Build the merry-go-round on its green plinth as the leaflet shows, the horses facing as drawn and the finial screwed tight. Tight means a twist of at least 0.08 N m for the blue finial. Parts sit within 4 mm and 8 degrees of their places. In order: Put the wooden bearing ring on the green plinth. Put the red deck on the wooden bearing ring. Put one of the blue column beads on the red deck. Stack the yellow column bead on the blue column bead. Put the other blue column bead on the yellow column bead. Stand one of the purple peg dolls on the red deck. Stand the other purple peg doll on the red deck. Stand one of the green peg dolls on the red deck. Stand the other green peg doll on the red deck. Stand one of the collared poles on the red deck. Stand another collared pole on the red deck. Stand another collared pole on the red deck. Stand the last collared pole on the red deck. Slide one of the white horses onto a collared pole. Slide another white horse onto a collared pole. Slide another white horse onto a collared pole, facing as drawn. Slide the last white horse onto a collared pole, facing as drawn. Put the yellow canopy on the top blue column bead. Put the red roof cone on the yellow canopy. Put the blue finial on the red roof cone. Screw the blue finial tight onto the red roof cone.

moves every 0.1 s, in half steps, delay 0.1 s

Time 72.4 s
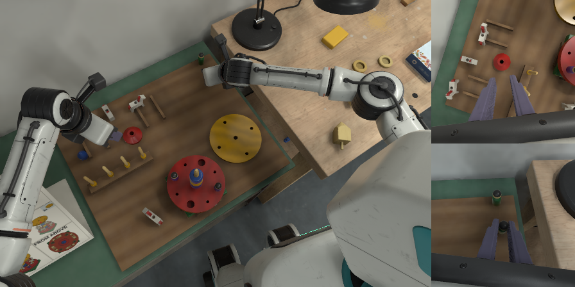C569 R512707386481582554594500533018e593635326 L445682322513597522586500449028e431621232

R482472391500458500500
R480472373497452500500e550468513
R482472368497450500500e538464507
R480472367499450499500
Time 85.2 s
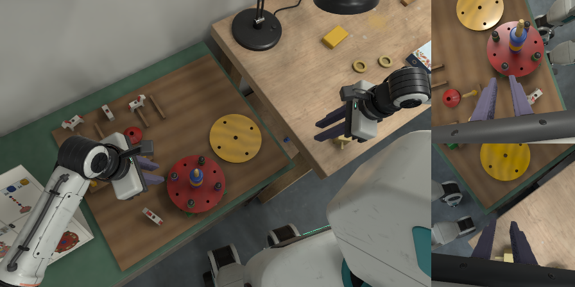C569 R581682325475597506522500597028e672615310 L473684299528595511539499408025e429626221

L456502564487500535500
L476520535494500520500
L489516514499500510500
hold
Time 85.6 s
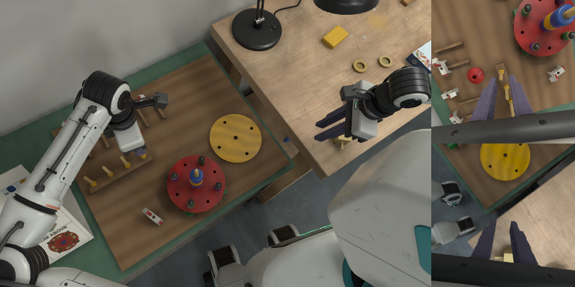C569 R581682325475597506522500598028e672615310 L462683314502600500539499408025e434619244

hold
hold
L500522500
L500544500
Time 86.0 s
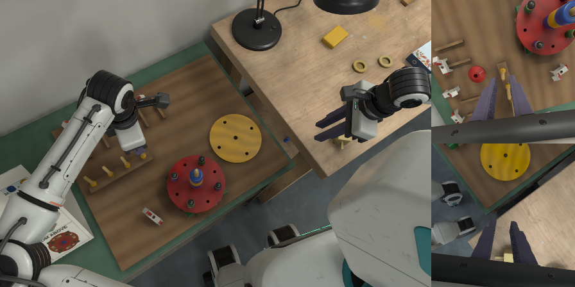C569 R581682325474597506522500598028e672615310 L462683314500600500539500408025e434619244

L499560499
L500564500
L503562500
L500552500
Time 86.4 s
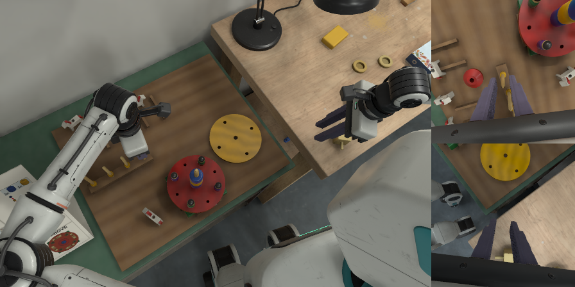C569 R581682325474597506522500598028e672615310 L462695314500600500539500408025e434623245

L500530500
L500512500500500500475e500498500
Le501492501
hold
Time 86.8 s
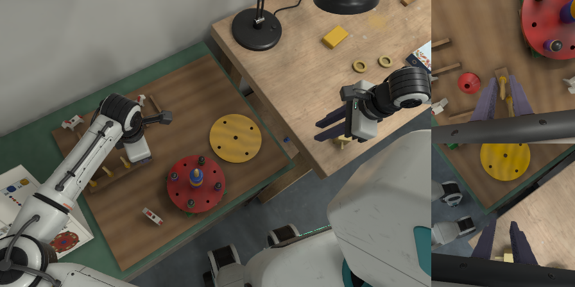C569 R581682325474597506522500598028e672615310 L462703314500600500539500408025e434626245

hold
hold
hold
L500496500
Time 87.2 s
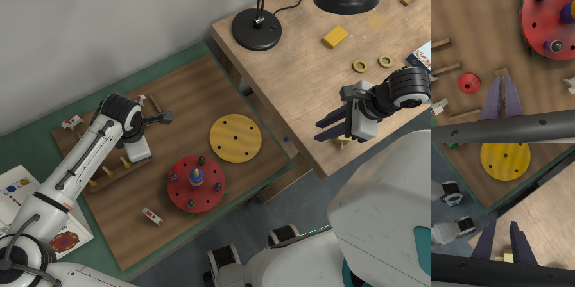C569 R581682325474597506522500598028e672615310 L462703314500600500539500408007e434625245

L500474500
L508450497
L548442489
L592444479
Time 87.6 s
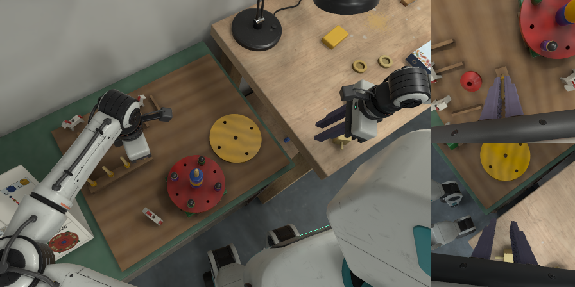C569 R581682325474597506522500598028e672615310 L462697314500600500539500408007e434623245

L613448475e518470533
L615458473e523466537
L583492479
L547522490
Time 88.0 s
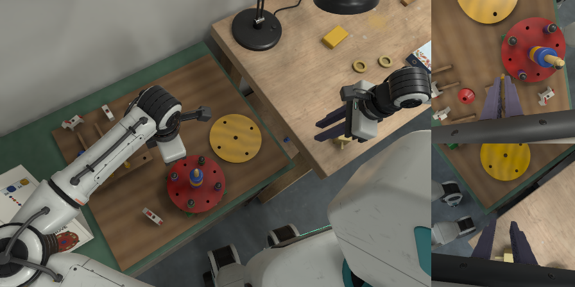C569 R581682325474597506522500598028e672615310 L485686309499600500539501408007e437617251

L520524497
hold
hold
L500500500
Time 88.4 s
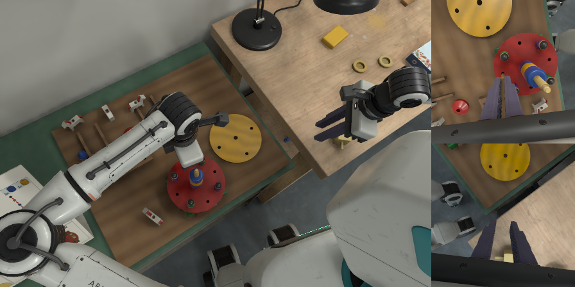C569 R581682325474597506522500598028e672615310 L491689307500600500539500408007e439618254

hold
L500504500
L501506501
L501508501
L499510501
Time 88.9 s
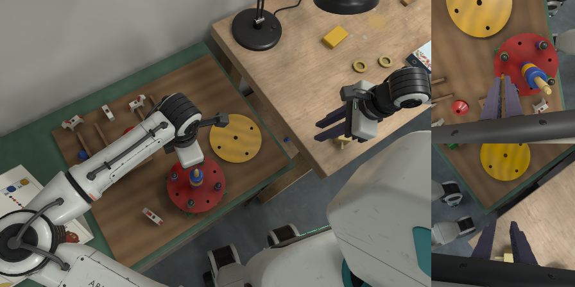C569 R581682325474597506522500598028e672615310 L491690307500600500539500408007e439618254

L500512500
L500512500
L500512500
L500510500
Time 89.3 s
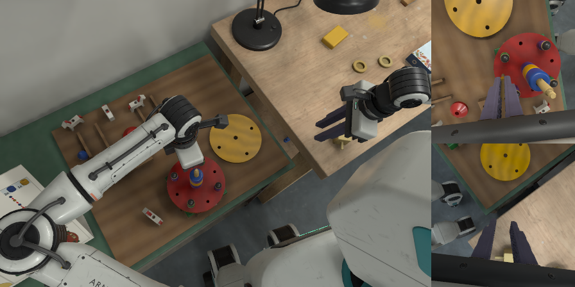C569 R581682325474597506522500598028e672615310 L491693307500600500539500408007e439619254

L500510500
L500510500
L500508500
hold
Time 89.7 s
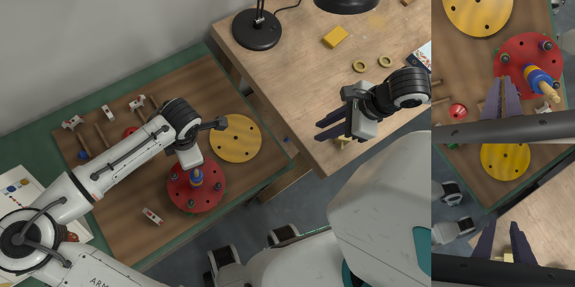C569 R581682325474597506522500598028e672615310 L491695308500600500539500408007e439620255

hold
L500500500500500500510
hold
hold
hold
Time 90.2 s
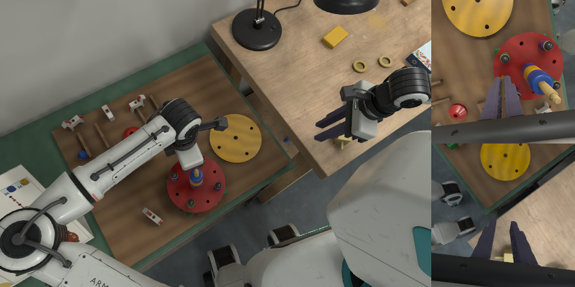C569 R581682325474597506522500598028e672615310 L491695308500600500539500408012e439620254

hold
L500484500
L500460500
L500428500
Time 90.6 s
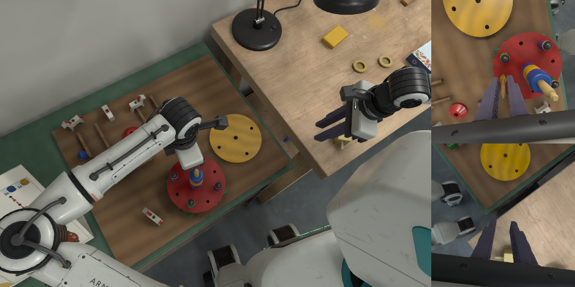C569 R581682325474597506522500598028e672615310 L491693307500600500539500408017e439620254

L497404500500500500509e504458490
L469416500
L429448500
L401490500
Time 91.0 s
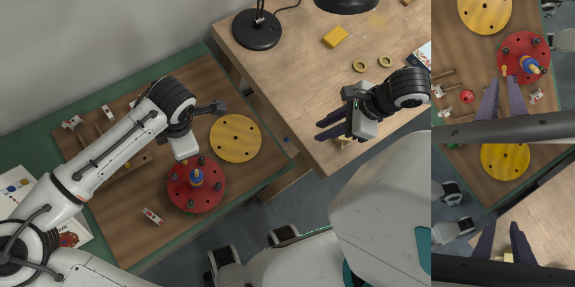C569 R581682325474596506522500598028e672615310 L487675308500600500539500408017e439613251

L391522501
L390536500e477526452
L393538500e483520458
L412530500
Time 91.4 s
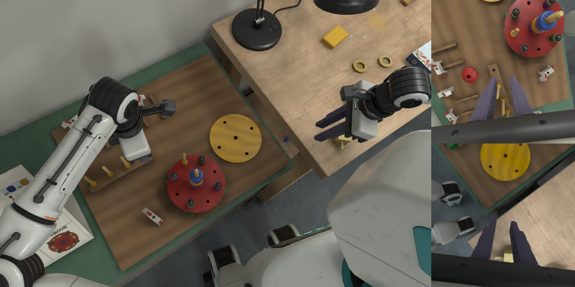C569 R581682325474596506522500598028e672615310 L463679308501600500539500408026e433618240

L438522500
L467510501
hold
L500500500
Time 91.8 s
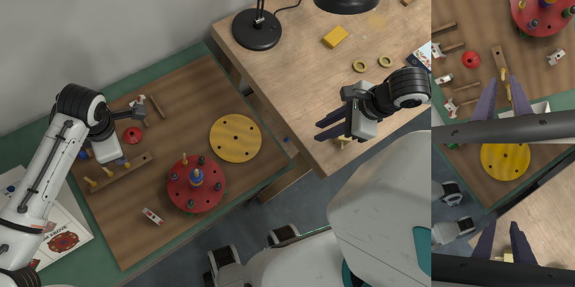C569 R581682325474597506522500598028e672615310 L451683308500600500539500408026e431621235

hold
L500502500
L500518500
L500540500
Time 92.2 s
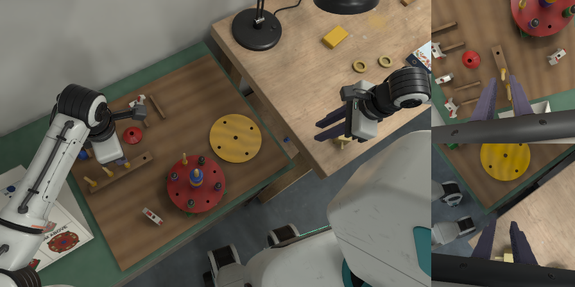C569 R581682325474597506522500598028e672615310 L451684308500600500539500408026e431621235

L499556499
L500564500
L500562500
L500554500e500508503
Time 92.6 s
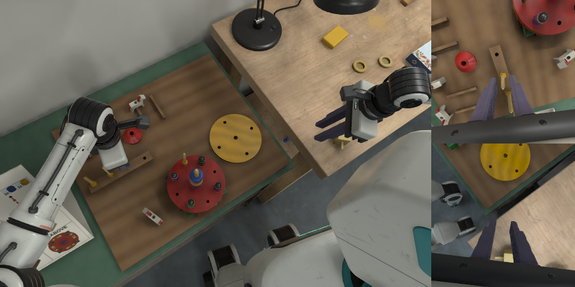C569 R581682325474597506522500598028e672615310 L451696307500600500539500408026e431625235

L500534500e500502500
L501512501501500499474
L500504500
hold
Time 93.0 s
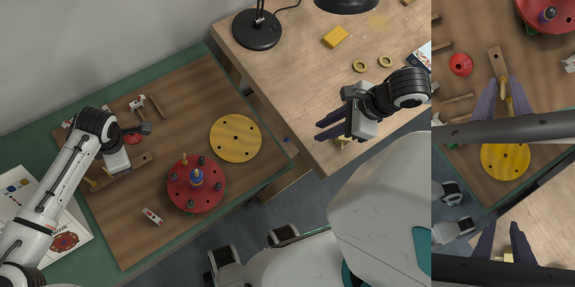C569 R581682325474597506522500598028e672616310 L451703307500600500539500408026e431626236

L500500500
hold
hold
L500498500
L500480500
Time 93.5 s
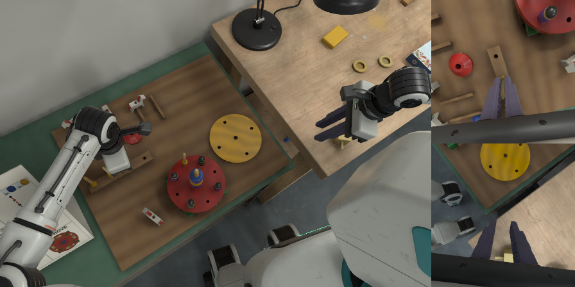C569 R581682325474597506522500598028e672616310 L451703307501600500539500408007e431626236

L504458499
L531450480
L569452459499500501500
L590456446
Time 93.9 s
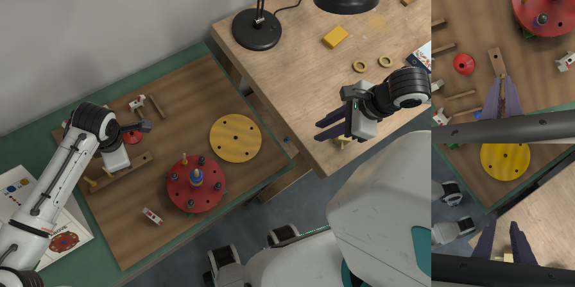C569 R581682325474597506522500598028e672616310 L454695306500600501539500408007e430625234

L600462439
L605468438
L603474439e506476514
L576496455
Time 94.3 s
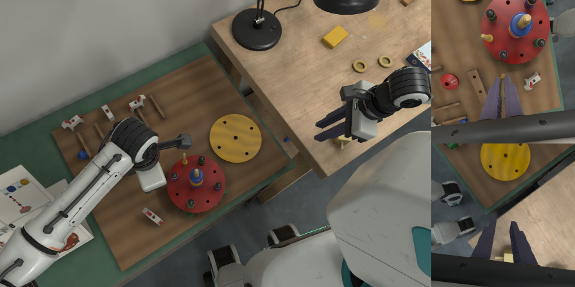C569 R581682325474597506522500598028e672616310 L475687293499600501539501408007e431622233

L542526475
L517528489
hold
L500502500
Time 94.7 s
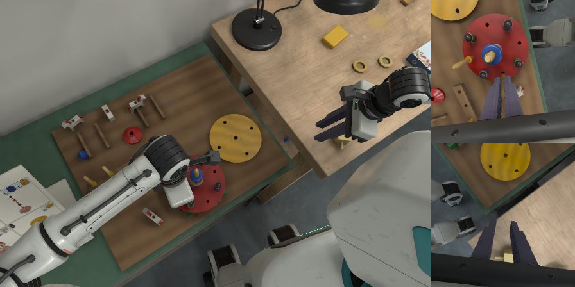C569 R581682325474597506522500598028e672615310 L486689287500600500539500408007e431620236

hold
hold
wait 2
L501504501
L500508503
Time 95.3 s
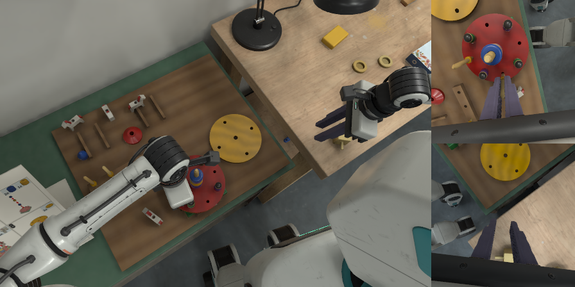C569 R581682325474597506522500598028e672615310 L486689287500600500539500408007e431621235

L499510501
L500510500
L501510499
L500510500
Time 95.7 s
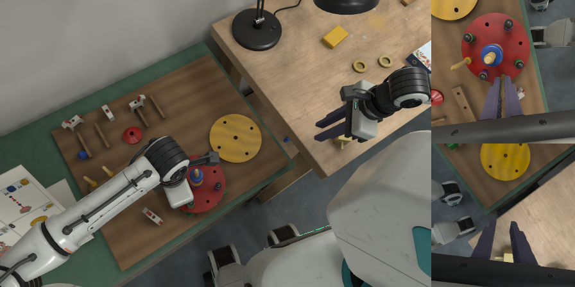C569 R581682325474597506522500598028e672615310 L486691287500600500539500408007e431621236

L500512500
L500512500
L500510500
L500510500
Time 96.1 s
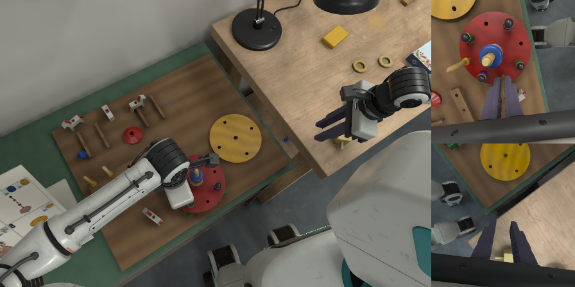C569 R581682325474597506522500598028e672615310 L486694287500600500539500408007e431622236

hold
hold
L500500500500500500510
hold
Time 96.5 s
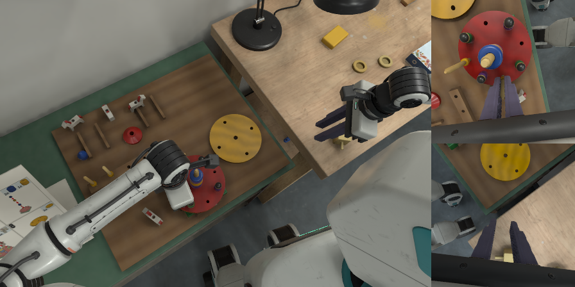C569 R581682325474597506522500598028e672615310 L486695287500600500539500408007e431623236

hold
hold
hold
hold
hold
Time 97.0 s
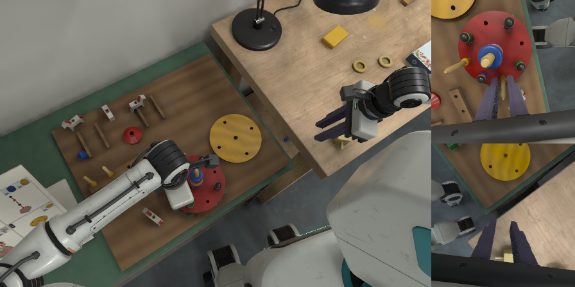C569 R581682325474597506522500598028e672615310 L486695287500600500539500408017e431623236

L500484500
L500460500
L499426501
L494394503500500500509e506460494
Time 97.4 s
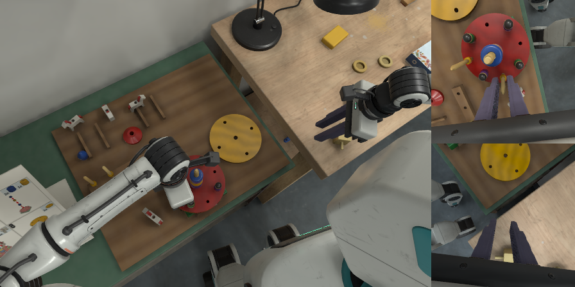C569 R581682325474597506522500598028e672615310 L486689287500600500539500408017e431622236

L465408510e501470482
L422454524e493498467
L390498534e490520465
L380526535e490526467
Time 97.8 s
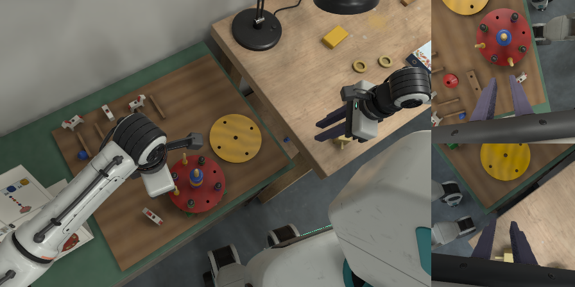C569 R581682325474596506522500598028e672615310 L475673291500600500539500408026e431617231

L380536535e494522480
L381538537e496518487
L397532533e499512499
L422526524
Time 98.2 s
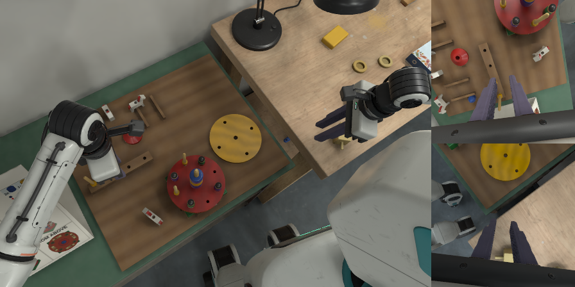C569 R581682325474596506522500598028e672615310 L449681298501600499539499408026e430622226

L453516516
hold
L496502501
hold
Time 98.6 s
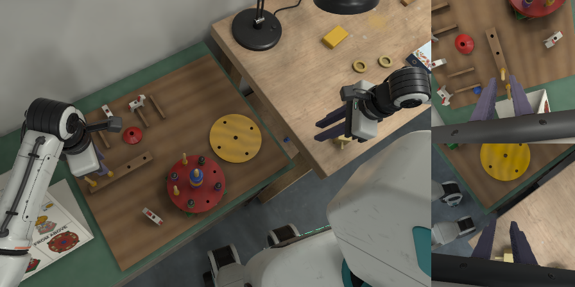C569 R581682325474597506522500598028e672615310 L441683301500600500539500408026e430623227

hold
L500514500
L500534500
L499554499
